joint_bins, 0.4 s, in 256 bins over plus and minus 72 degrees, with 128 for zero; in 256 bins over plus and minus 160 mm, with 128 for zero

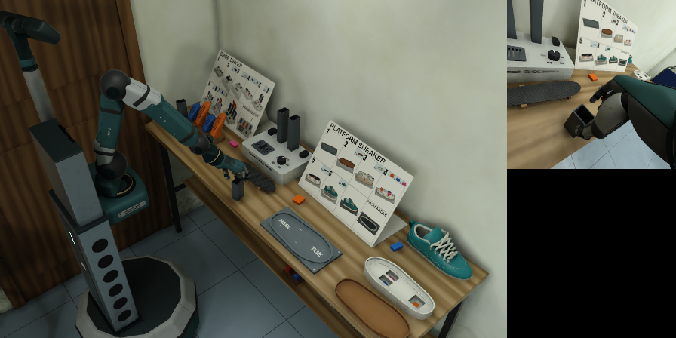R joints 35 8 135 -2 21, 449 -241 106, 19 13 -97, 62 -79 1, 37, tips 15 11 125, 15 83 126, 6 43 74. Torso joints 529. Base. Camera -359 -1395 1370, 46 60 -66, 78 -63 -2

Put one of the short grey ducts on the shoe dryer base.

123 128 126 128 60 100 128 128 128 128 128 128 128 128 128 128 128 128 128
